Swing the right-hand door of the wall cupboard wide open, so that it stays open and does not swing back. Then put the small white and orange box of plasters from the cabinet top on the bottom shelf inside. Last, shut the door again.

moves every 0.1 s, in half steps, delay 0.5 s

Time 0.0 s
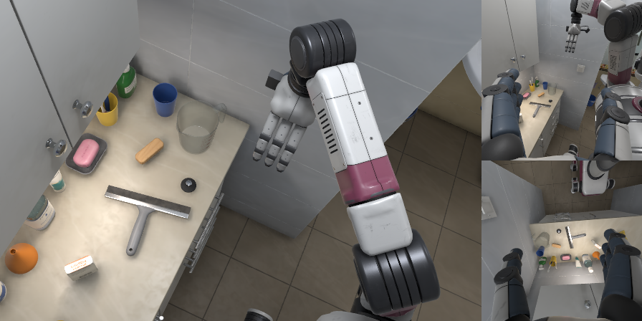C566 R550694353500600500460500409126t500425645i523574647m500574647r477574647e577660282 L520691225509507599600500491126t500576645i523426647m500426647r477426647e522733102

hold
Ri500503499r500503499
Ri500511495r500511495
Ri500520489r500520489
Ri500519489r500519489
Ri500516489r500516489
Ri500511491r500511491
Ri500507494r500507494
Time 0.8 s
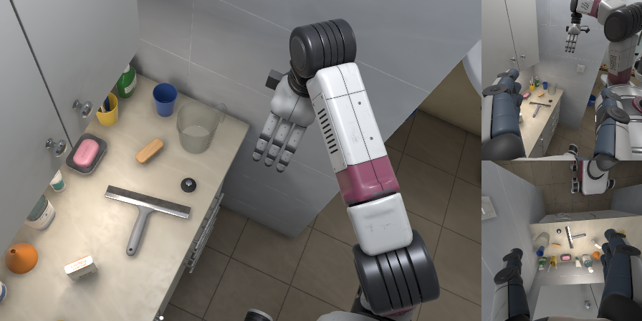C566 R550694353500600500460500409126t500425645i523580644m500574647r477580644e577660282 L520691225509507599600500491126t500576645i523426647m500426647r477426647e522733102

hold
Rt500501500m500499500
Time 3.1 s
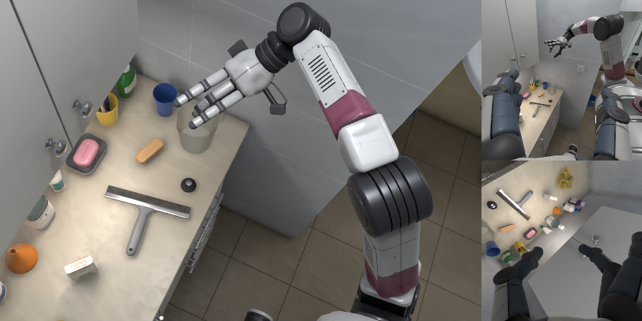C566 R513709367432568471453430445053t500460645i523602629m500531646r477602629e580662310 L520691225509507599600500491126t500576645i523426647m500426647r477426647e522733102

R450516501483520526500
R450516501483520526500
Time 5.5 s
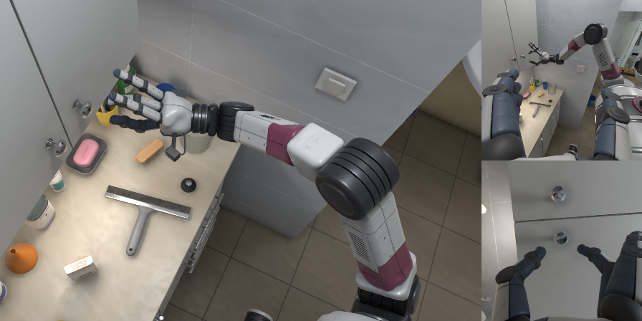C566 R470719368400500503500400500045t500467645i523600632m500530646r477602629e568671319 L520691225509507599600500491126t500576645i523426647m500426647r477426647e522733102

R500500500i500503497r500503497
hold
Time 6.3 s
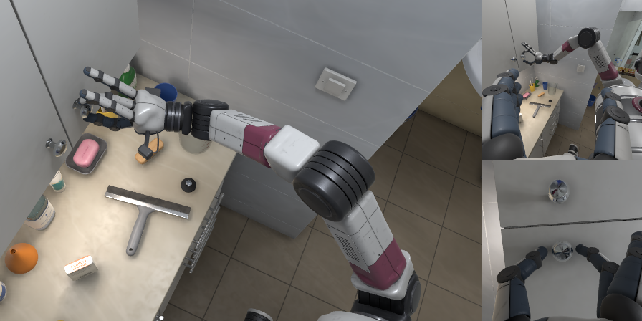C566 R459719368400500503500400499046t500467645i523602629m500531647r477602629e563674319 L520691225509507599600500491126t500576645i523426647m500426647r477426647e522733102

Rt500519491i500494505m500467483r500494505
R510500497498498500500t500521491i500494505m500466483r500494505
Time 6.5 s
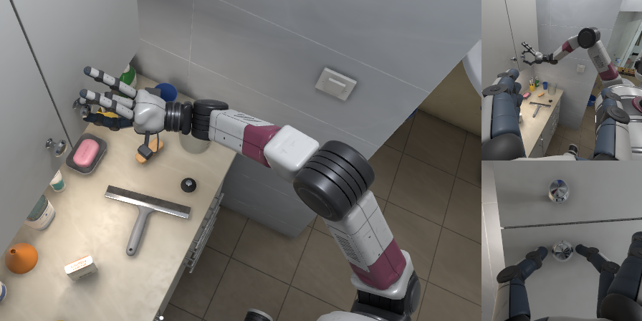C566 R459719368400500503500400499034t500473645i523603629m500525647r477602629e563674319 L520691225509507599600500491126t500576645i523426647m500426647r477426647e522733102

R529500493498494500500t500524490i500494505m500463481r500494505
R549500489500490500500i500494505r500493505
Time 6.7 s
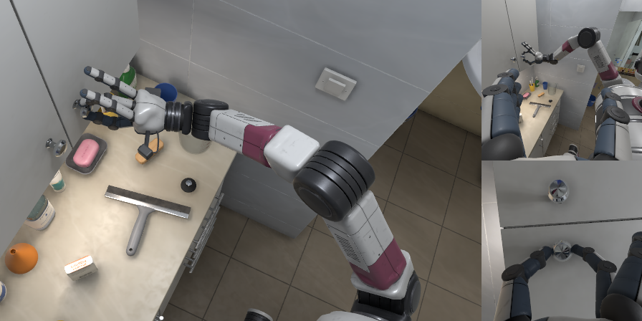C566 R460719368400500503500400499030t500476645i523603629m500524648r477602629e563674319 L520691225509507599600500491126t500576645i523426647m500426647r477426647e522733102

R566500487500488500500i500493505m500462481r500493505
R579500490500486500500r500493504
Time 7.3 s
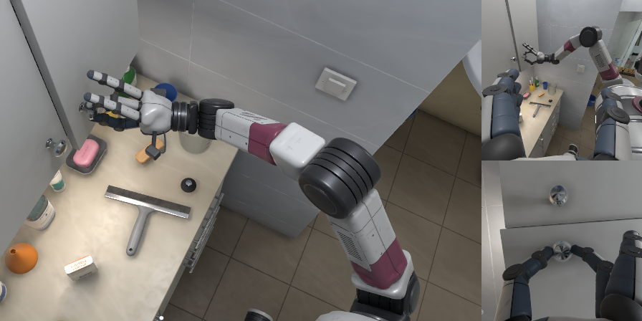C566 R466719367400500498500400500027t500477644i523593637m500522646r477592637e569671321 L519691225509507599600500491126t500576645i523426647m500426647r477426647e522733102

R598500524498490500500
R595500532
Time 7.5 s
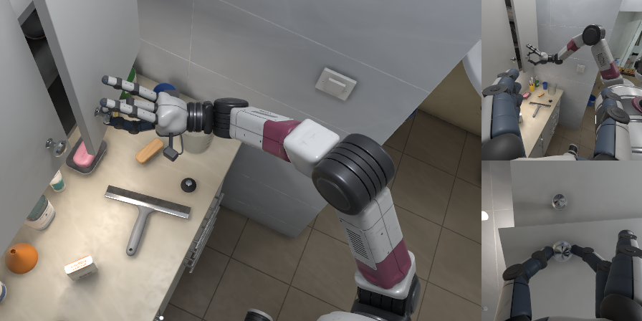C566 R477719365400500491500400500027t500477644i523589640m500522646r477587641e574669323 L520691225509507599600500491126t500576645i523426647m500426647r477426647e522733102

R592502540498496500500e529500513
R588500547496498500500e503504508
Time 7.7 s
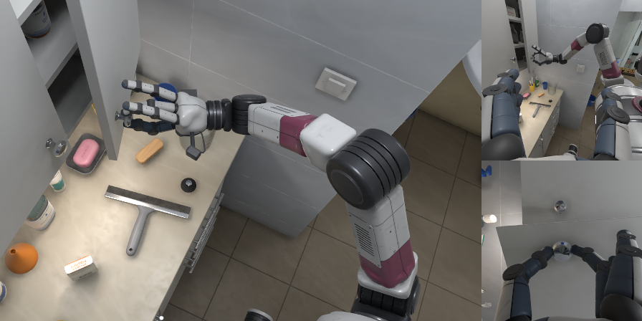C566 R485719365401500487500400500027t500477644i523588641m500522646r477584642e580667325 L519691225509507599600500491126t500576645i523426647m500426647r477426647e522733102

R583500553492500497500e489508509
R578500558490504497500e502510518
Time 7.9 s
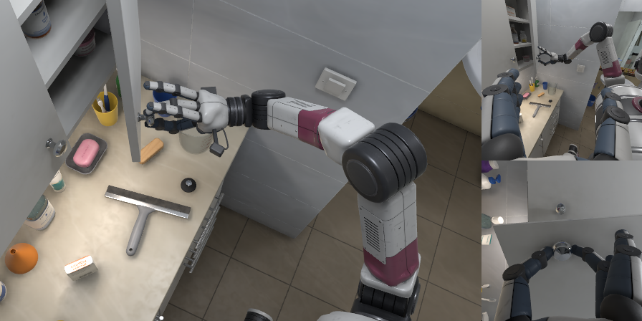C566 R495719367401500483500400500027t500477644i523586642m500522646r477581644e586666328 L520691225509507599600500491126t500576645i523426647m500426647r477426647e522733102

R576500566488508499500e521512528
R571500570488516499500e532508525
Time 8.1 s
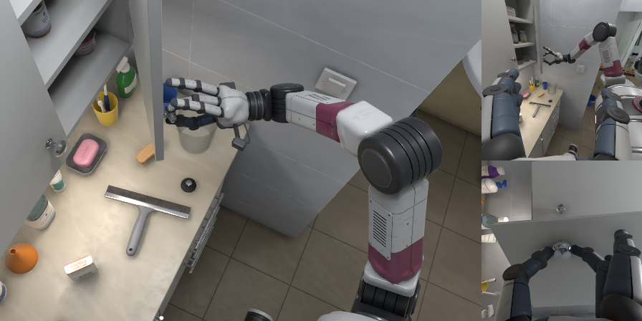C566 R507719372402500481500400501027t500477644i523586642m500522646r477580644e590666329 L520691225509507599600500491126t500576645i523426647m500426647r477426647e522733102

R563500571486526499500e511504511
R551500566486532499500e488502499
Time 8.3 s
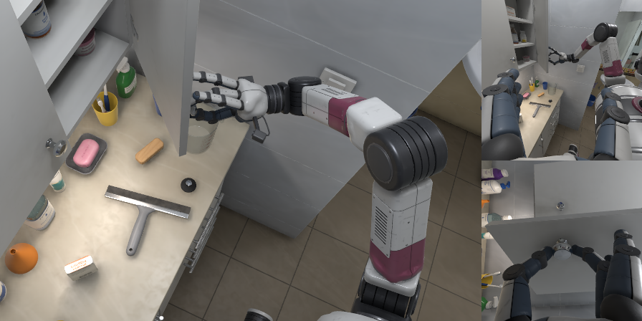C566 R516719377402500481500400503027t500477644i523586642m500522646r477580644e589667330 L520691225509507599600500491126t500576645i523426647m500426647r477426647e522733102

R540500560486536501500e490500495
R534500562490536501500e485500492
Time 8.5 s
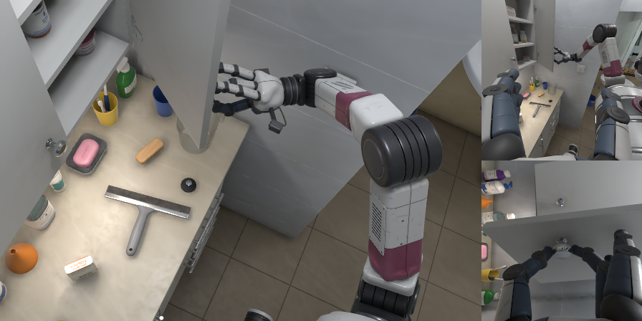C566 R522719382402500482499400505027t500477644i523586642m500522646r477580644e591668333 L519691225509507599600500491126t500576645i523426647m500426647r477426647e522733102

R532500564494536501500e469504493
R522500557498532500500e473502493
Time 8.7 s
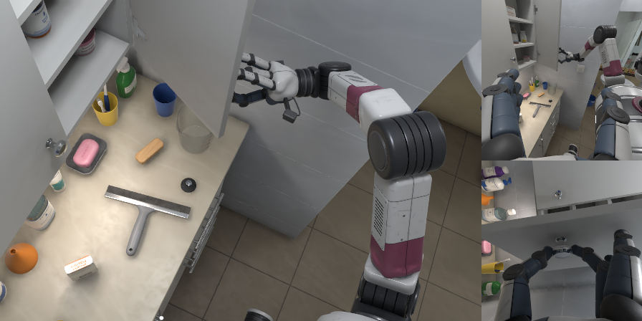C566 R529719389401500488499400509027t500477644i523586642m500522646r477580644e593669335 L520691225509507599600500491126t500576645i523426647m500426647r477426647e522733102

R514500542498526500500e486500495
R509500527498518500500
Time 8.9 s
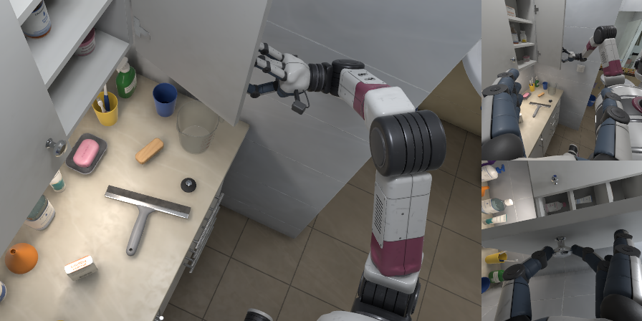C566 R534719397400500500500401514027t500477644i523586642m500522646r477580644e592669334 L520691225509507599600500491126t500576645i523426647m500426647r477426647e522733102

hold
hold
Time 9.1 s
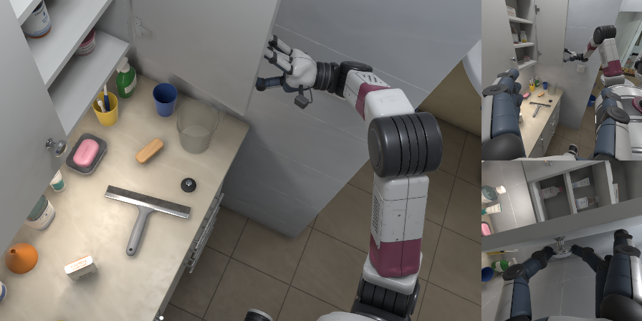C566 R539719405401500516503401517027t500477644i523586642m500522647r477580644e589670334 L520691225509507599600500491126t500576645i523426647m500426647r477426647e522733102

hold
Rt500519493m500469488r500498501
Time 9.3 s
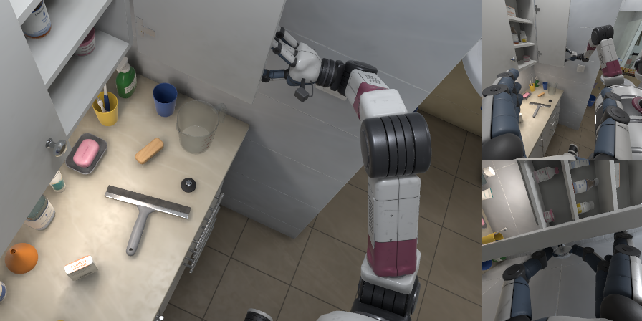C566 R540719409403500523503401516027t500477644i523586642m500523647r477580644e587670334 L520691225509507599600500491126t500576645i523426647m500426647r477426647e522733102

Rt500512498i500498501m500475493
Rt500491505i500495502m500499502r500497501
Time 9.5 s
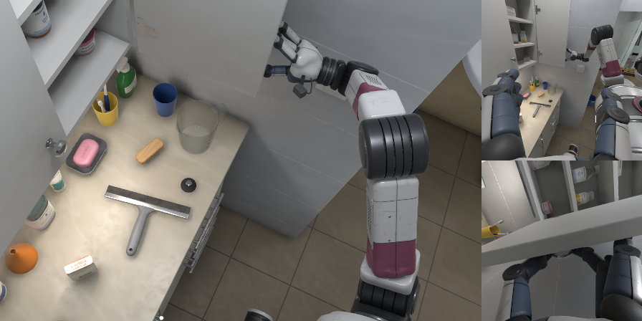C566 R541719412404501528504401516027t500478644i523586642m500523647r477580644e587670333 L520691225509507599600500491126t500576645i523426647m500426647r477426647e522733102

Rt500463505i500491504m500532504r500496501
Rt500451500i500491503m500542501r500496501
Rt500457496m500537498
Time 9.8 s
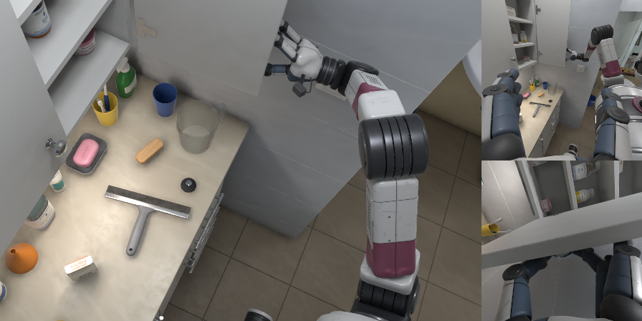C566 R541719412404501528504401516028t500478644i523586642m500523647r477580645e587670333 L520691225509507599600500491126t500576645i523426647m500426647r477426647e522733102

Rt500477495m500522495
Rt500489496m500515495
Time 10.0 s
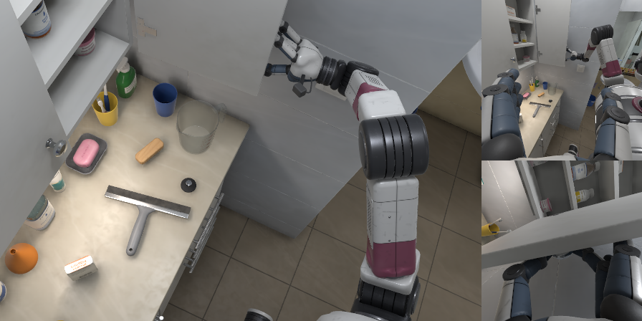C566 R541719412404500528504401516030t500475646i523583643m500523648r477578645e587670333 L520691225509507599600500491126t500576645i523426647m500426647r477426647e522733102

Rt500494497m500510497
R504500500t500500499i500495501m500499499r500495501
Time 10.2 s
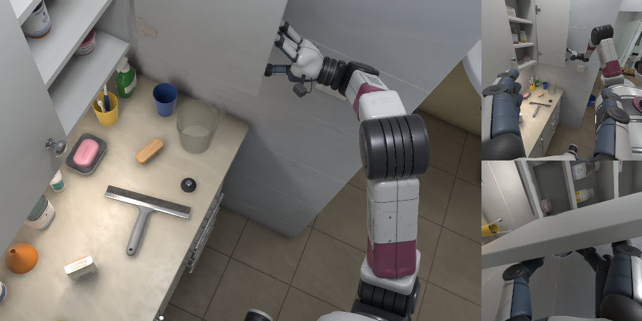C566 R541719412404501529504402517095t500442650i523576646m500555652r477575646e587670333 L519691225509507599600500491126t500576645i523426647m500426647r477426647e522733102

R523500496t500510499i500487500m500488500r500487500
R545504489t500512500i500488500
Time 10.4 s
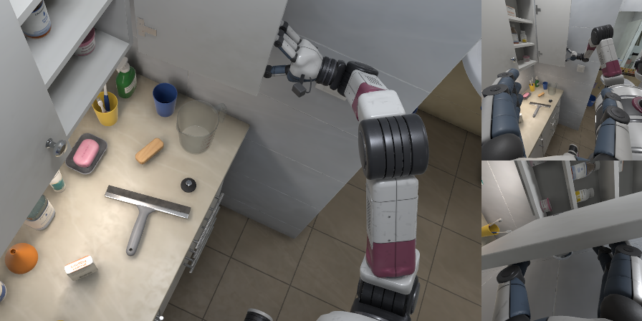C566 R541719412404501529504402517117t500430647i523574646m500564649r477574646e587670333 L520691225509507599600500491126t500576645i523426647m500426647r477426647e522733102

R563516472498498502500t500510499i500489499m500490499r500490499
R569532455496496502500t500507500i500489500m500489500r500489500e529496507
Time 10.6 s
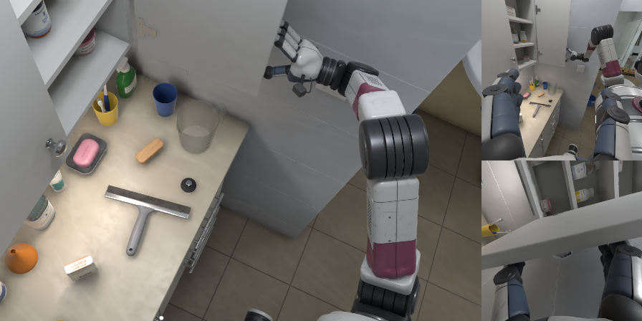C566 R541719412404501529504402517126t500427645i523574646m500573647r477574646e587670333 L520691225509507599600500491126t500576645i523426647m500426647r477426647e522733102

R563546438492492501500t500505500i500488500m500489500r500488500e525500509
R552556425490490503500t500506500i500488500m500488500r500488500e525504513
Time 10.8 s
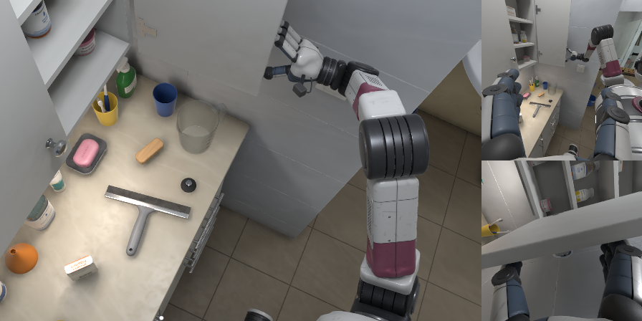C566 R543719412404501529504402517119t500430646i523568647m500567647r477568647e588669333 L519691225509507599600500491126t500576645i523426647m500426647r477426647e522733102

R547562420487488505500t500507499i500488500m500489500r500488500e528510523
R542566422487484505500t500508499i500488500m500489500r500488500e528518535
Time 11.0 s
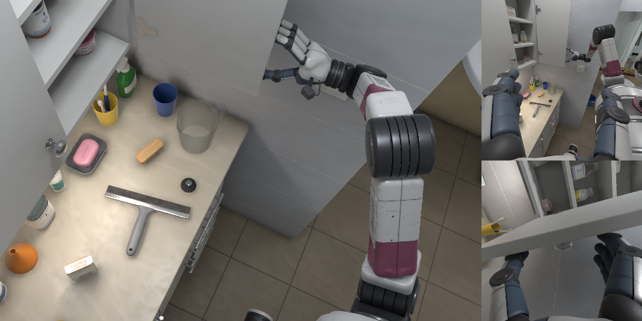C566 R551721408404500528505402518102t500439645i523559646m500558647r477559647e592669334 L520691225509507599600500491126t500576645i523426647m500426647r477426647e522733102

R538572426490480503500t500509500i500495500m500495500r500495500e529530547
R536578429490476503500t500510500i500495500m500495500r500495500e530544557
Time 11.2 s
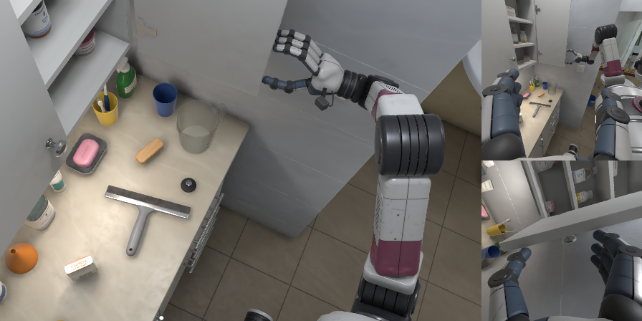C566 R556725403404501526505402520094t500441646i523553647m500552647r477553647e594668334 L520691225509507599600500491126t500576645i523426647m500426647r477426647e522733102

R529582431489474507500t500511500e533556568
R525586432491472509500t500499500i500499500m500499500r500499500e536570574
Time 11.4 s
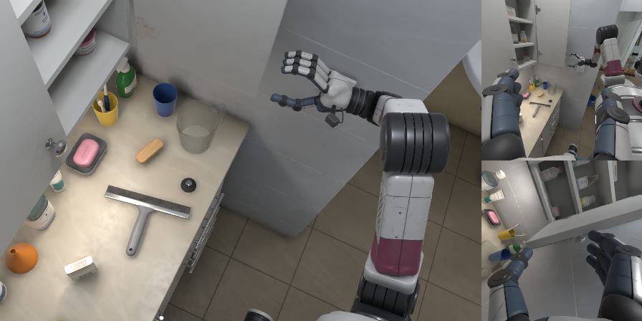C566 R562733392402500522506403525081t500445645i523544647m500544647r477544647e597669336 L520691225509507599600500491126t500576645i523426647m500426647r477426647e522733102

R521590436495468512500t500505500i500495500m500495500r500495500e559578573
R514592439497464514500t500503500i500499500m500499500r500499500e576586566
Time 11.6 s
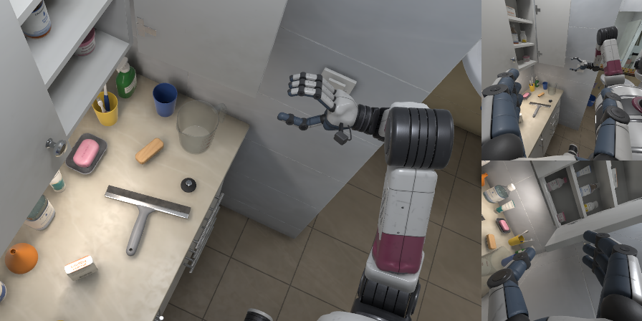C566 R566739386401499517506404528074t500449645i523540647m500540647r477540647e600672341 L520691225509507599600500491126t500576645i523426647m500426647r477426647e522733102

R506590442501462514500
R498586445505464515500t500501500
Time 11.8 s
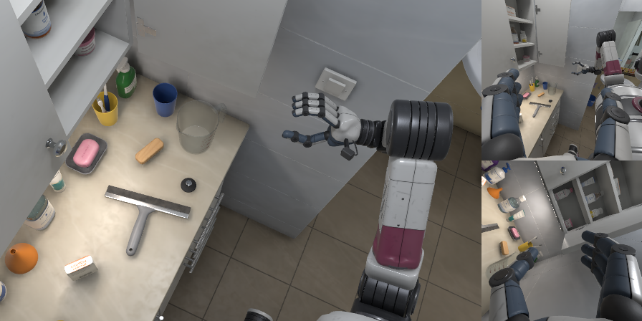C566 R569747379400497508505406532066t500455645i523538647m500538647r477539647e604677348 L520691225509507599600500491126t500576645i523426647m500426647r477426647e522733102

R489580453507464513500t500509499i500496499m500496499r500496499
R482574458511464511500t500503500i500501500m500501500r500501500
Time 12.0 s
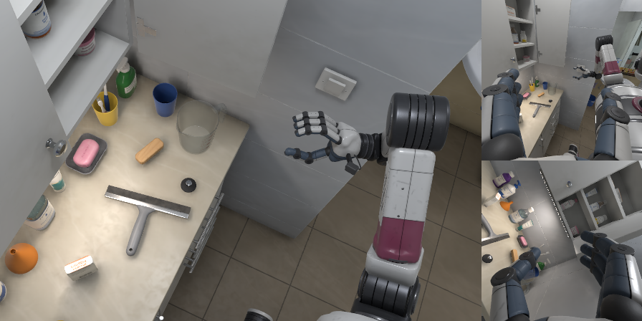C566 R571759370400492495506407536063t500456645i523536647m500536647r477537647e609685356 L520691225509507599600500491126t500576645i523426647m500426647r477426647e522733102

R478568463515466510500
R473562469519468508500
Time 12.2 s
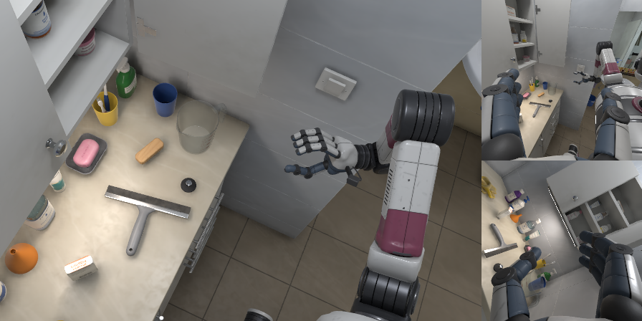C566 R572768364403486481507407536061t500458645i523537647m500537647r477537647e617696362 L520691225509507599600500491126t500576645i523426647m500426647r477426647e522733102

R469554473524470504500
R466546474526472503500
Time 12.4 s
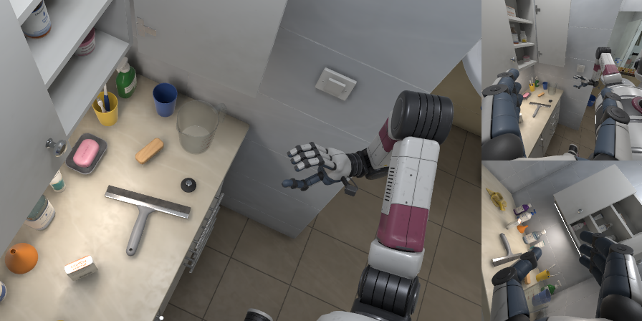C566 R571774360406482472507407535059t500459645i523536646m500536647r477536646e621706367 L520691225509507599600500491126t500576645i523426647m500426647r477426647e522733102

R466540474528474501500
R466534476530476501500
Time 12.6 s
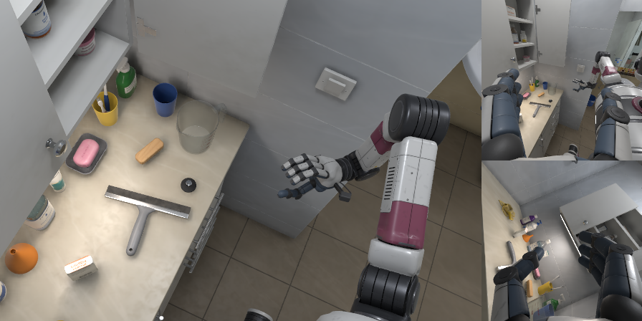C566 R569781355411480459508405531057t500462645i523536646m500536647r477536647e625714370 L520691225509507599600500491126t500576645i523426647m500426647r477426647e522733102

R466528478532478499500
R466524480534480498500
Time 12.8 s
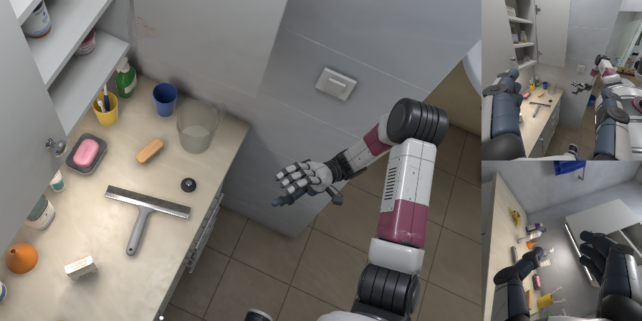C566 R566787352417481448507403524058t500461645i523537647m500537647r477537647e627721371 L520691225509507599600500491126t500576645i523426647m500426647r477426647e522733102

R464520482534480498500
R462518482534482498500e490492501
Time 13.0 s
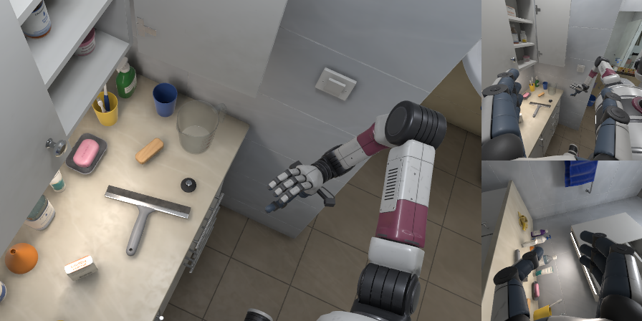C566 R562793348424487436506401512059t500461645i523537647m500537647r477537647e628725372 L520691225509507599600500491126t500576645i523426647m500426647r477426647e522733102

R459516484534484498500e496492500
R459514484536484498500e504496498
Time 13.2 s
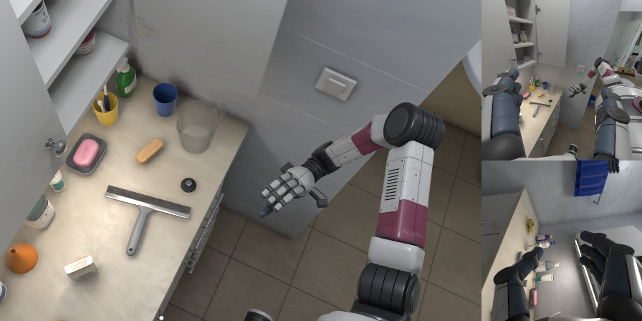C566 R559795347428493431506400504059t500461645i523537647m500537647r477537647e628726372 L520691225509507599600500491126t500576645i523426647m500426647r477426647e522733102

R455512485536484498500e498498500
R451512485536484500500e494500501
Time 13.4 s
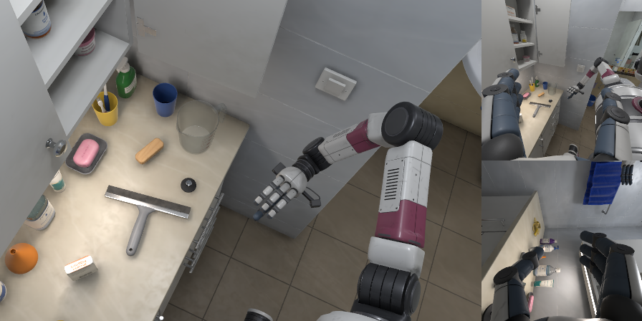C566 R555798344433502425506401492059t500461645i523537647m500537647r477537647e626725372 L520691225509507599600500491126t500576645i523426647m500426647r477426647e522733102

R447514484536486500500e490504503
R443512488536488500500e476494503
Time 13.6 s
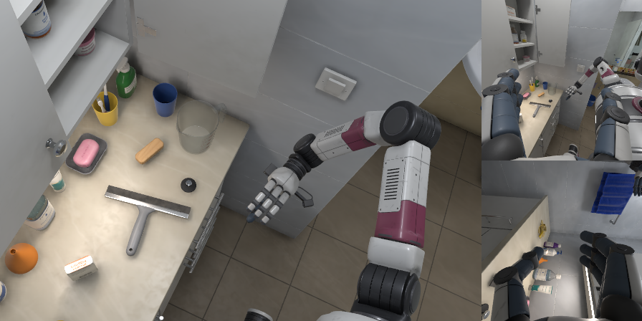C566 R550800342439515422507403477059t500461645i523537647m500537647r477537647e626725372 L520691225509507599600500491126t500576645i523426647m500426647r477426647e522733102

R439512490536488500500
R435512487538488502500
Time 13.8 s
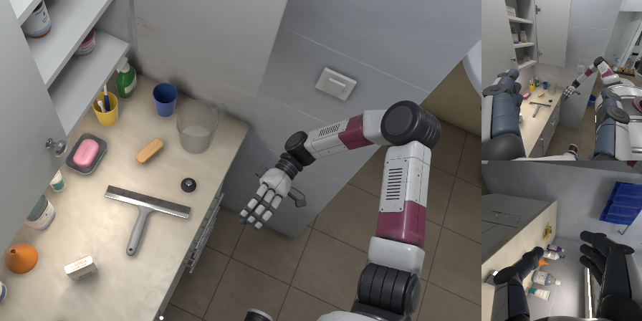C566 R545802340444525421508407464059t500461645i523537647m500537647r477537647e626725372 L520691225509507599600500491126t500576645i523426647m500426647r477426647e522733102

R429514485538488504500
R427512484538490504500
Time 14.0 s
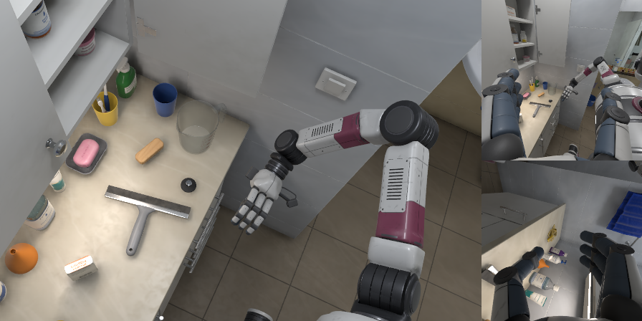C566 R541803339447533422510411456059t500461645i523537647m500537647r477537647e625726372 L520691225509507599600500491126t500576645i523426647m500426647r477426647e522733102

R421514486538490504500e420474492
R417514485538490506500
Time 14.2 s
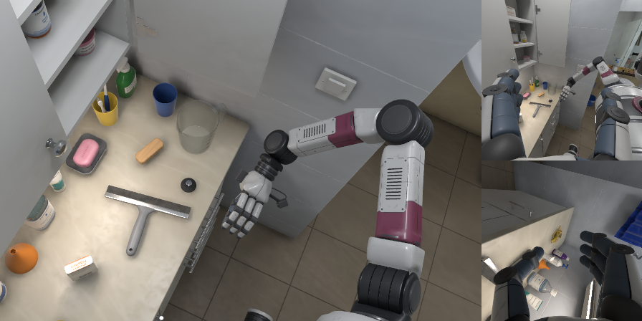C566 R533805337452546425514420442059t500461645i523537647m500537647r477537647e620724373 L520691225509507599600500491126t500576645i523426647m500426647r477426647e522733102

R411516485535492508500
R405516484535492510500
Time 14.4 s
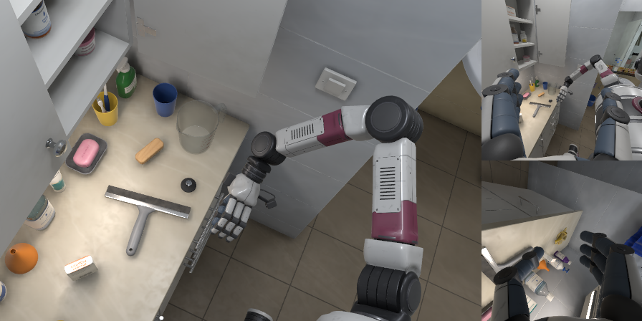C566 R526807336454555430518429432059t500461645i523537647m500537647r477537647e611720373 L520691225509507599600500491126t500576645i523426647m500426647r477426647e522733102

R401520486537492512500
R399522485537492516500e413504471
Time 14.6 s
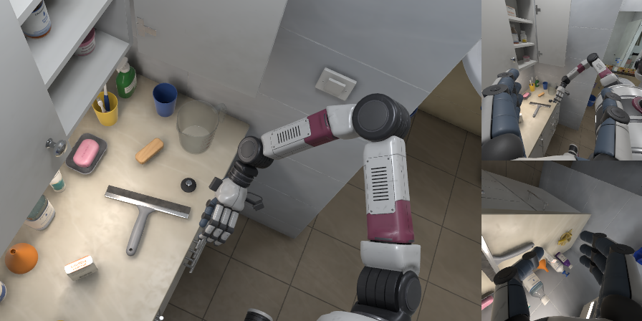C566 R519808335455561435521436426059t500461645i523537647m500537647r477537647e603717372 L520691225509507599600500491126t500576645i523426647m500426647r477426647e522733102

R395524485534492518500
R395524485532492519500
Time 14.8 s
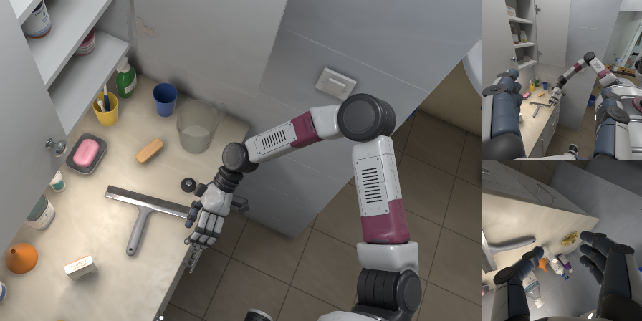C566 R510810333456568442525447419059t500461645i523537647m500537647r477537647e593715370 L520691225509507599600500491126t500576645i523426647m500426647r477426647e522733102

R397524487530492521500
R403526488528492523500
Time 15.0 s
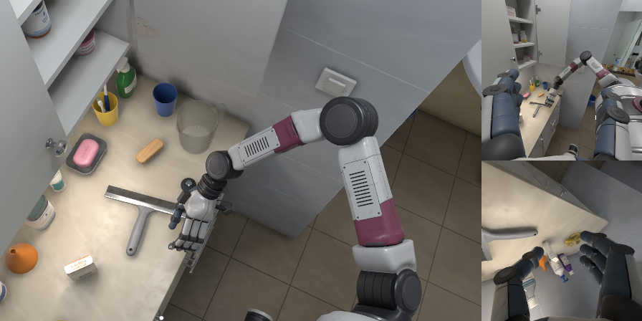C566 R500812331455573449530459414059t500461645i523537647m500537647r477537647e583714366 L520691225509507599600500491126t500576645i523426647m500426647r477426647e522733102

R424522492522494520500
R446516496514496516500
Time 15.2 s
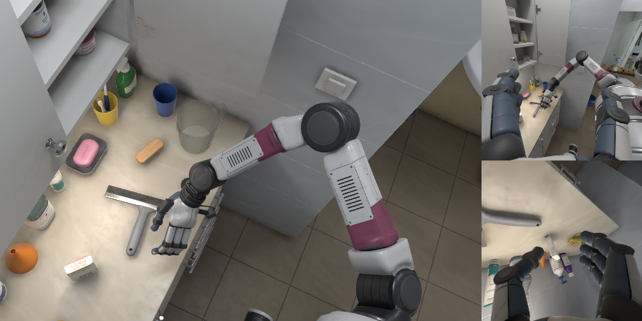C566 R489815329452576457535472411059t500461645i523537647m500537647r477537647e574715363 L520691225509507599600500491126t500576645i523426647m500426647r477426647e522733102

R472508501507498509500
R490504501
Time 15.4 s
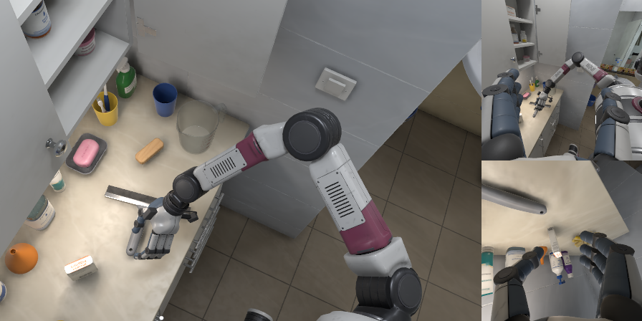C566 R477817328448577463540484410059t500461645i523537647m500537647r477537647e565718359 L520691225509507599600500491126t500576645i523426647m500426647r477426647e522733102

hold
hold
